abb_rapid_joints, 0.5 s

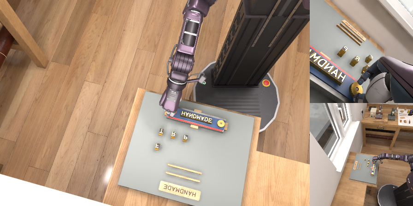R joints -28 28 24 103 30 -47 8, 318 -421 61, 4 -1 -100, 94 -34 4, 9, tips 7 24 104, 14 53 105, 6 38 53, -9 36 47, -18 35 43. Torso joints 834. Base. Camera 661 -484 1071, -35 0 -94, 0 100 0
MoveAbsJ [-27.8,28.4,23.9,103.4,29.7,-47.1,8.3], vmax, fine, tool0;
g_MoveTo 8.8;
Set_thumb [7.4,23.9,103.8];
Set_index [13.6,53.2,105.0];
Set_middle [5.5,37.5,53.0];
Set_ring [-8.9,35.8,46.8];
Set_little [-18.4,35.2,42.6];
Set_torso [834.0];
Set_base [0.0,0.0,0.0];

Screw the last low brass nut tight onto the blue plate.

MoveAbsJ [-25.7,23.8,25.4,105.4,22.3,-51.1,13.4], vmax, fine, tool0;
g_MoveTo 0.0;
Set_thumb [23.1,61.9,82.8];
Set_index [20.0,20.6,86.6];
Set_middle [5.5,37.6,53.0];
Set_ring [-9.1,36.0,46.5];
Set_little [-18.0,35.1,42.6];
Set_base [0.0,-0.1,0.0];
